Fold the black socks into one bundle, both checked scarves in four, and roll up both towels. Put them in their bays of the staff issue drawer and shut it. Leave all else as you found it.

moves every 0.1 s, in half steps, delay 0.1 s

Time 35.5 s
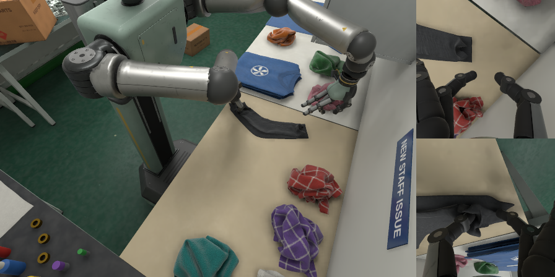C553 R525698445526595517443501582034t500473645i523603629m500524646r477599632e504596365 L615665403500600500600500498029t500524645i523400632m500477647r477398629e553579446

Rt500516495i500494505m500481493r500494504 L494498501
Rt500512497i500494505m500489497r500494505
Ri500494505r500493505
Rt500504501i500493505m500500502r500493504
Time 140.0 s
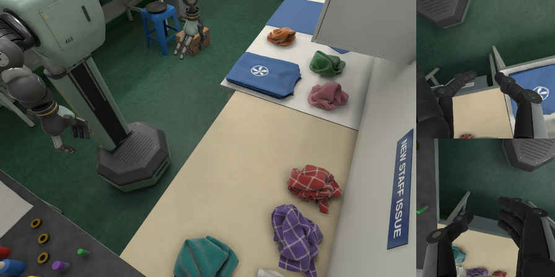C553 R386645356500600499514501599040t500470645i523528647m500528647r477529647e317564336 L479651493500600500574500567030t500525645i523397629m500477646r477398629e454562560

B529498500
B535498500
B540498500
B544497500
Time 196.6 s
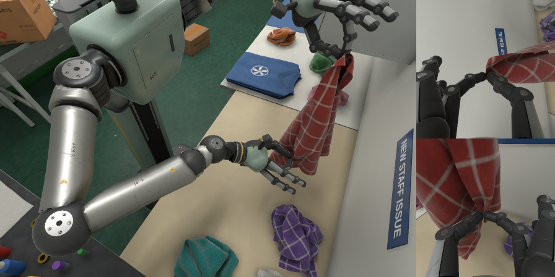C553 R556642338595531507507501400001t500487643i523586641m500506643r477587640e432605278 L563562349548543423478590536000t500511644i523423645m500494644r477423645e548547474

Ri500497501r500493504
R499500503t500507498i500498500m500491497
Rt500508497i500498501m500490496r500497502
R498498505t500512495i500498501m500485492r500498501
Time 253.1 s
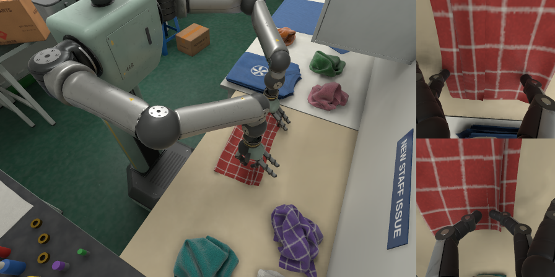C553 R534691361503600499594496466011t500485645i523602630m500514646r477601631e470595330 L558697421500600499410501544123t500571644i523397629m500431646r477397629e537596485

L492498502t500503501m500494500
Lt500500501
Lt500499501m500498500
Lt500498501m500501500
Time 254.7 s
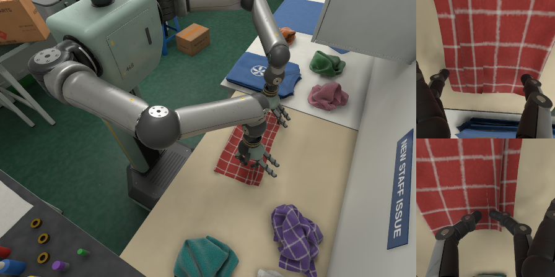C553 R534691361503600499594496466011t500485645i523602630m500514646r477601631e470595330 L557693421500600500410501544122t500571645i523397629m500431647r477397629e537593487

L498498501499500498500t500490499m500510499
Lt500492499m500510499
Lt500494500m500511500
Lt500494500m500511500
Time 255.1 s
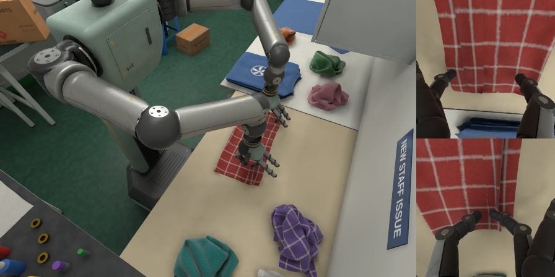C553 R534691361503600498594496466011t500485645i523602630m500514646r477601631e470595329 L557693421501600499410501544098t500560645i523397629m500444646r477397629e537593487

Lt500493500m500511501
Lt500492500m500512500
Lt500491500m500512500
Lt500491500m500512500
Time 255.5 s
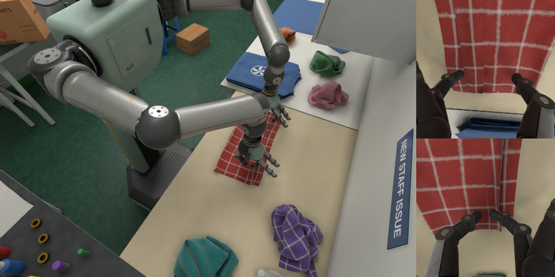C553 R534691361503600499594496466011t500485645i523602630m500514646r477601631e470595329 L557693421501600499410501544079t500553645i523397629m500457647r477397629e537593487

L498498501499500498500t500491500m500511500
Lt500491500m500511500
Lt500492500m500512500
Lt500491500m500512500
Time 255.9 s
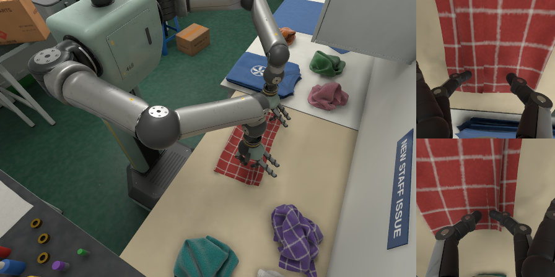C553 R534691361503600498594496466011t500485645i523602630m500514646r477601631e470595329 L557693421502600499410502544056t500544645i523397629m500470647r477397629e537593488

Lt500490500m500512500
L496498502t500489500m500506500
L496498502501500497500t500488500m500505500
Lt500487500
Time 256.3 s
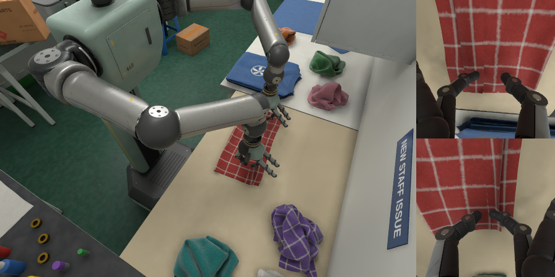C553 R534691361503600499594496466011t500485645i523602630m500514646r477601631e470595329 L557693421502600499410502544033t500534646i523397629m500483647r477397629e537593488

Lt500487500
L498498501t500496499m500503499
Lt500494498i500502502m500511496r500501501
Lt500497500i500500499m500501500r500500499
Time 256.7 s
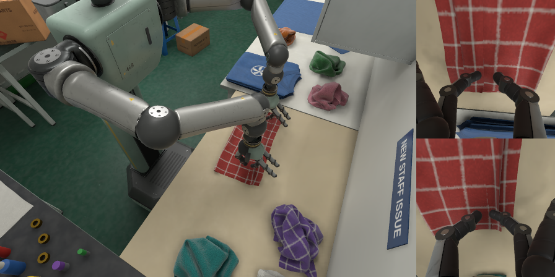C553 R534691361503600499594496466011t500485645i523602630m500514646r477601631e470595330 L557693422503600499410503544018t500521645i523397629m500486647r477397629e537593488

Lt500495500m500498501
L498498501499500498500t500498500i500499499m500496501
Lt500497500i500498498m500497501r500498498
L498498501r500498498
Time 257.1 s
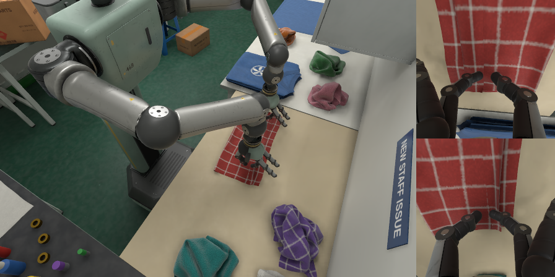C553 R534691361503600499594496466011t500485645i523602630m500514646r477601631e470595330 L558693422503600499410503544012t500518645i523400632m500488646r477401632e537593489

L498498501i500496497
hold
L498498501i500497497r500498498
Li500499499
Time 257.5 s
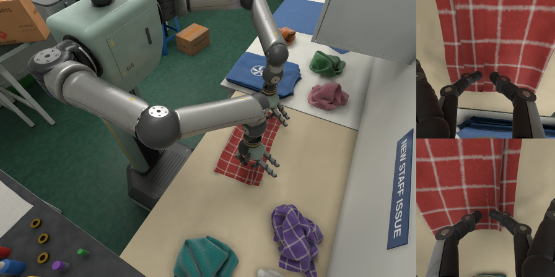C553 R534691361503600498594496466011t500485645i523602630m500514646r477601631e470595330 L558693422503600499410504544012t500516645i523398630m500486647r477402633e537593489

L498498501499500498500r500495495
L498498501
L499498503
hold
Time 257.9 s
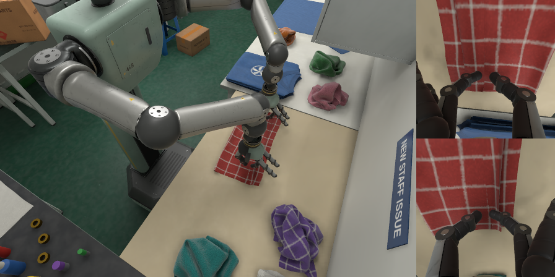C553 R534691361503600498594496466011t500485645i523602630m500514646r477601631e470595330 L558693422504600498410504544012t500516645i523397629m500486647r477403634e537593490

hold
L496498502
hold
L499498503499500498500
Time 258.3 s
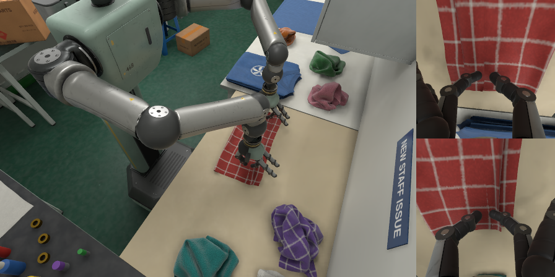C553 R534691361503600499594496466011t500485645i523602630m500514646r477601631e470595330 L558693423504600498410504544012t500516645i523397629m500486647r477402633e537593490

hold
hold
L498500501
hold
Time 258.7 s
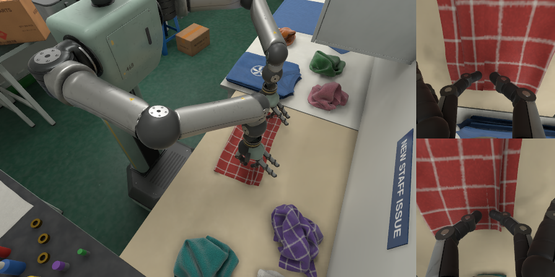C553 R534691361503600498594496466011t500485645i523602630m500514646r477601631e470595330 L558693423505600498410505544012t500516645i523397629m500486647r477402633e537593491

hold
hold
R498506501 L496502500
R499514503499500498500 L496508500
R499520503 L497512499
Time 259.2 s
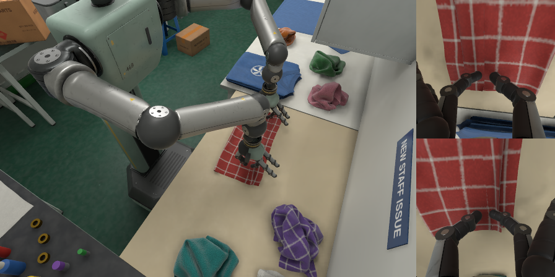C553 R535692361503600498594496466011t500485645i523602630m500514646r477601631e470596330 L558694423505600498410505544012t500516645i523397629m500486647r477402633e537593491

R500520504499500498500 L499512498
R500518504500500496500 L497510499
R499516503 L497510499
R498510501
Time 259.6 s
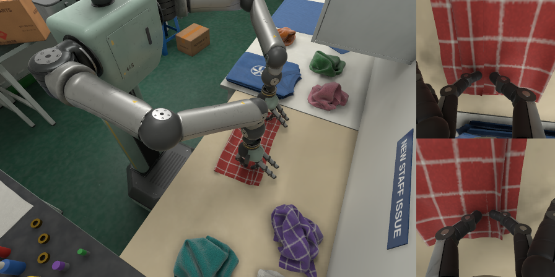C553 R535697362505600498594494466011t500485645i523602630m500514646r477601631e470598330 L558697423504600498410505544012t500516645i523397629m500486647r477402633e537595490

hold
hold
R500504500t500496501m500502500 L502502499t500504501m500497500
R502504499501500502500 L504502498t500503501
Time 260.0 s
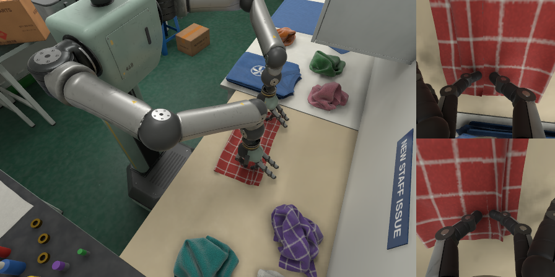C553 R535697362506600498594494466011t500485644i523602630m500514646r477601631e470599331 L558697423504600498410505544011t500515645i523397629m500486647r477402633e537595490

R504504498t500493501m500504500 L503502496501500502500t500506500m500493499
R504504498501500502500t500495501m500502500 L503504496t500503500m500498499
R504504498t500492501m500505500 L504502495t500507500m500496500
R502504499m500502500 L504502495m500498501
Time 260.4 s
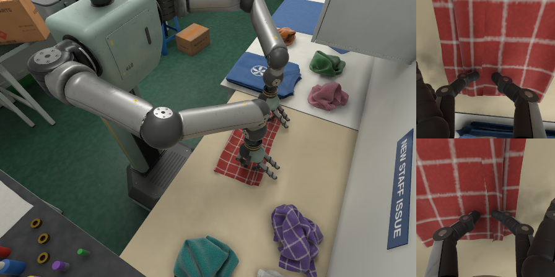C553 R536697362504600499594496466018t500481644i523602630m500517646r477601631e471599332 L559697423503600498410504544020t500520645i523397629m500482646r477402633e537595489

R502504499500500500500t500491501m500505500 L505502497500500500500t500509500m500495500
R502504499m500502500 L504502498t500506500m500497500
R502504499t500489501m500505500 L503502496t500509500m500493500
R500504500500500500500t500492501m500503500 L501502497t500507501
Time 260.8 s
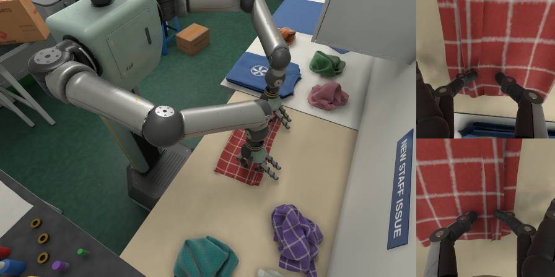C553 R537697361504600499594496466026t500476644i523602630m500521646r477601630e472599333 L561697422503600498410504544029t500526644i523397629m500479646r477402633e537595488

R500504500t500489501m500505500 L501502497501500502500t500509501m500490501
R499504498501500502500m500503500 L502502499t500508501m500494501
R499504498t500489501m500505500 L504502498t500511500m500493500
R499504498m500503500 L501502497
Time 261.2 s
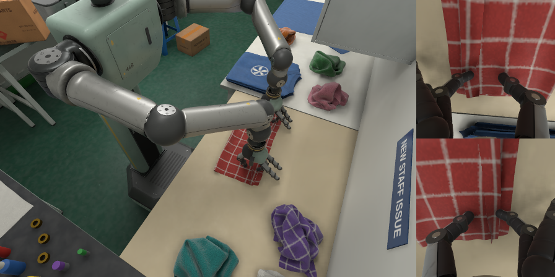C553 R538697361503600499594497466037t500470644i523602630m500525647r477601630e472599334 L562697422502600498410503544041t500531644i523397629m500472646r477402633e537595486

R499504498t500489501m500505500 L501502497t500511500m500491500
R499504498 L501502497t500509501
R499504498t500490501m500505500 L501500497t500511500m500489500
R499504498t500491501 L502500499m500491500
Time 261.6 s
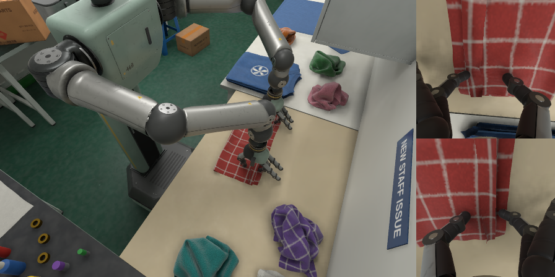C553 R539697361502600499594497466048t500464645i523602630m500530647r477601630e473599335 L563697421502600498410503544056t500539644i523397629m500465646r477402633e537595485

R499504498498500501500t500491501m500504500 L504502498t500511500m500495500
R499504498t500491501m500504500 L503500496t500509500
R501504497t500491500m500504500 L503500496t500508500m500499500
Rm500504500 L503500496500500500500t500508500m500497500
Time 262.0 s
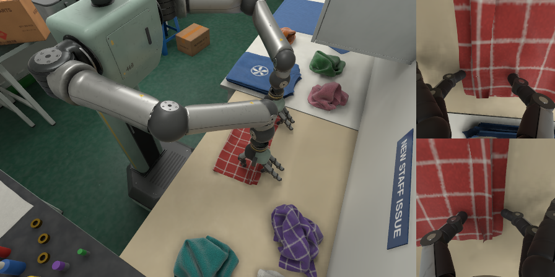C553 R541697360502600499594498466058t500459645i523602630m500534647r477601630e474599337 L564697420502600499410502544072t500548644i523397629m500459646r477402633e537596484

R499506498t500493500m500504500 L503500496
R499504498t500493500m500505500 L501500497m500496500
R499504498 L503500496t500504500m500493500
R499504498t500494500m500504500 L503500496t500501500m500496500
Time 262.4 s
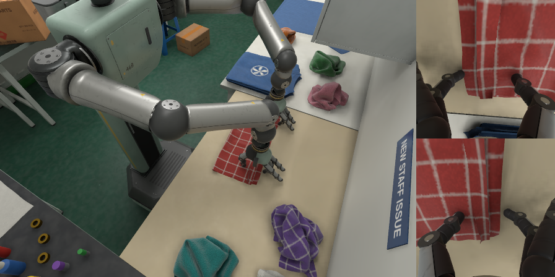C553 R541697360502600499594498466068t500453645i523602630m500539647r477602630e474599338 L565697420502600499410502544080t500554644i523397629m500456646r477402633e537596483

R501504497500500500500m500503500 L503500496502500499500t500503500m500495500
Rt500497500 L504500498t500501500
Lt500500501
Rt500499500 Lt500498501m500497501
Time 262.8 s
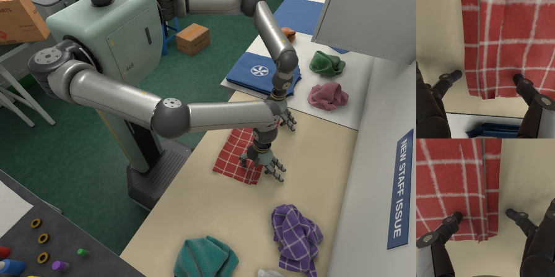C553 R542697360501600499594499466074t500451645i523602630m500542647r477602630e475600340 L566697419501600499410502544088t500557644i523397629m500452646r477402633e537596482

R497504499t500501500 L499500498t500497501
Lt500495501
Rt500502500 Lt500495501m500498500
Rt500503500 Lt500495501
Rt500504501 Lt500494501
Rt500502501m500499500r500501499 Lt500494500
R496492497499500494500t500505500m500496500e497488486 Lt500494500m500501500
